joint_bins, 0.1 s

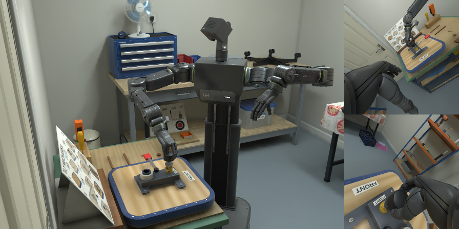R joints 83 41 -92 84 98 -48 -23, 591 -123 195, 1 -1 -100, 49 87 -1, 42, tips 12 11 104, 20 66 105, 5 67 105, -9 36 47, -18 35 43. L joints 127 79 -110 123 105 -63 0, 430 252 369, 0 0 -100, -71 70 0, 81, tips 13 10 103, 18 -89 104, 3 -90 105, -11 -90 102, -24 -88 86. Torso joints 765. Base. Camera 1794 303 890, -88 -30 -36, -32 95 -1

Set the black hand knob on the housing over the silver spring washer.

128 128 128 128 128 128 128 86 128 128 128 128 128 128 128 128 128 128 128 128 128 128 128 128 128 128 128 128 128 128 255 128 128 128 128 128 128 128 128 128 128 128 128 128 128 128 128 128 128 128
